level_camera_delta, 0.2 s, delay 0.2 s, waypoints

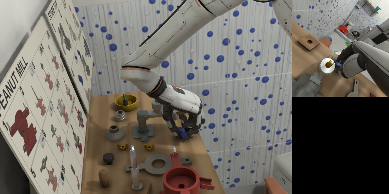R 67 644 901, 1 100 0, 98 -1 19, 13, tips 22 47 176, 33 81 178, 9 82 177, -14 57 91, -30 56 82. Base. Camera 668, -4 49 87, 100 9 0

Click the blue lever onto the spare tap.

R500480500500500500487t504537485i497481492m499482491r500501494l500502495 B500500500
